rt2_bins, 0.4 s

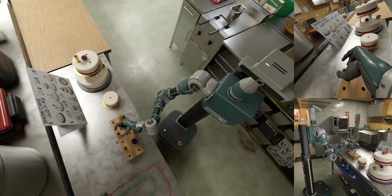R 532 -351 956, 81 -19 -55, -22 -98 1, 23, tips 15 21 124, 15 74 126, 7 43 74, -10 40 66, -22 39 60. Base. Camera 567 -173 1822, -35 -21 -91, -65 75 8

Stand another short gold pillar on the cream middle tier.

0 128 128 107 129 126 128 195 128 128 128 128 128 128 128 128 128 128 128 128 128 128 128 128 128 128
